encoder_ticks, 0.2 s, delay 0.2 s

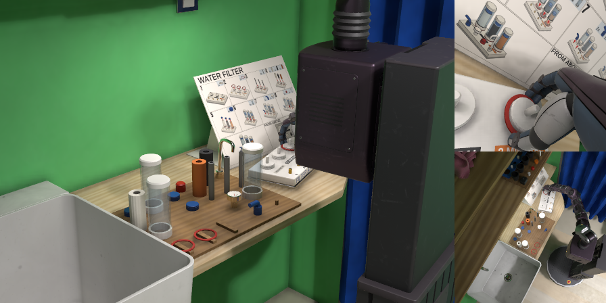R joints 68 66 -109 49 111 -17 0, 494 -568 48, 1 0 -100, 93 -38 1, 52, tips 13 7 105, 20 71 105, 5 71 106, -8 34 54, -18 33 49. Torso joints 723. Base. Camera -425 1012 733, 55 -75 -36, -81 -59 0
2821,2800,804,2608,3310,1850,2052,52,13,7,105,20,71,105,5,71,106,-8,34,54,-18,33,49,723,0,0,2048

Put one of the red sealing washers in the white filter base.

2821,2800,804,2608,3310,1850,2052,66,13,0,104,20,78,106,5,79,106,-8,34,54,-18,33,49,723,0,0,2048
